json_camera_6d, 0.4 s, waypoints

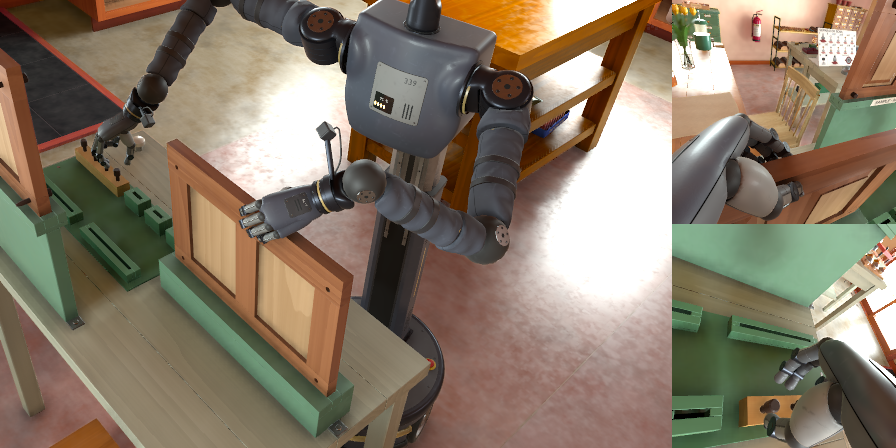R -558 -160 1777, -9 76 65, -96 10 -25, 35, tips 15 22 124, 23 71 125, 6 72 125, -10 40 66, -21 39 60. L -145 -21 1259, -56 16 82, 75 -32 58, 18, tips 17 -31 124, 22 -65 126, 5 -63 125, -13 -62 122, -26 -60 109. Base. Camera 1194, 10 -76 -65
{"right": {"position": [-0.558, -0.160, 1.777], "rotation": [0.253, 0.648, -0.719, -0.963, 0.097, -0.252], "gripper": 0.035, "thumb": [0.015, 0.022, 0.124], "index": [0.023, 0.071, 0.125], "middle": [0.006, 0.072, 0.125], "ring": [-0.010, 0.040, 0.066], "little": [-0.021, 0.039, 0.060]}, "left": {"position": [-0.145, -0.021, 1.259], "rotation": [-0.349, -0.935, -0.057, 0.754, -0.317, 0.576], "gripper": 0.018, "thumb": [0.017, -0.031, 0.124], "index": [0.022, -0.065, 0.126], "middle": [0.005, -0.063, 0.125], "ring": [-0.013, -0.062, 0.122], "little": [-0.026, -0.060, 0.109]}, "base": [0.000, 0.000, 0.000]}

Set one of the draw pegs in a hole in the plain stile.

{"right": {"position": [-0.564, -0.161, 1.791], "rotation": [0.252, 0.653, -0.715, -0.963, 0.096, -0.252], "gripper": 0.034, "thumb": [0.015, 0.023, 0.124], "index": [0.023, 0.070, 0.125], "middle": [0.006, 0.071, 0.125], "ring": [-0.010, 0.041, 0.066], "little": [-0.021, 0.039, 0.060]}, "left": {"position": [-0.146, -0.019, 1.260], "rotation": [-0.354, -0.933, -0.059, 0.753, -0.322, 0.574], "gripper": 0.003, "thumb": [0.019, -0.064, 0.109], "index": [0.021, -0.046, 0.119], "middle": [0.005, -0.055, 0.121], "ring": [-0.012, -0.057, 0.120], "little": [-0.026, -0.058, 0.109]}, "base": [0.000, 0.000, 0.000]}
